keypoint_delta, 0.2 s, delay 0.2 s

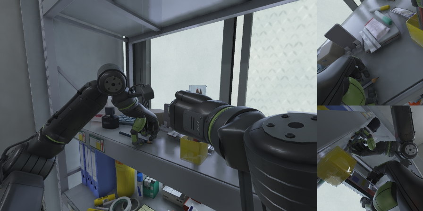R 87 57 320, 39 -9 92, -92 0 39, 32, tips 15 23 124, 24 69 125, 6 70 125, -10 43 56, -22 42 51. L -40 179 418, -2 100 2, -63 0 -78, 13, tips 17 -27 106, 18 -67 107, 7 -44 74, -10 -40 66, -22 -39 60. Camera 1495, 0 14 99, 100 0 0

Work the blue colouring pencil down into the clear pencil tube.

R500500500487500507514500495t501511498i500494499m500495498r500500500l500500500 L500500500505500506495500494t500495500i499505500m500500500r500500500l500500500
